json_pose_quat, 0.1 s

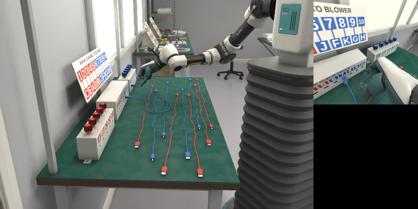R 456 -551 102, 52 5 -86, 11 -99 1, 11, tips 15 28 124, 15 65 126, 6 44 74, -10 40 66, -21 39 60. Base. Camera 1004 758 507, -41 -84 -35, -90 44 -1
{"arm": {"position": [0.456, -0.551, 0.102], "rotation": [0.013, -0.962, -0.056, -0.269], "gripper": 0.011, "thumb": [0.015, 0.028, 0.124], "index": [0.015, 0.065, 0.126], "middle": [0.006, 0.044, 0.074], "ring": [-0.010, 0.040, 0.066], "little": [-0.021, 0.039, 0.060]}, "base": [0.000, 0.000, 0.000]}

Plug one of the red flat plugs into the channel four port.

{"arm": {"position": [0.465, -0.518, 0.102], "rotation": [0.036, -0.953, -0.137, -0.267]}, "base": [0.000, 0.000, 0.001]}
